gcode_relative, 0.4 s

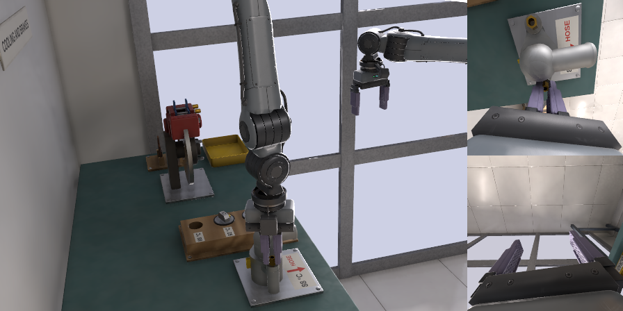R 392 31 180, 0 0 -100, 0 100 0, 94. L -75 605 95, 0 0 -100, -50 -86 0, 13. Base. Camera -894 980 715, 86 -32 -40, -38 -92 -7

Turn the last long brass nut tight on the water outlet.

T2 G91 G1 X-0.6 Y0.2 Z0.0 A0.1 B-0.1 C-0.2 S27.8
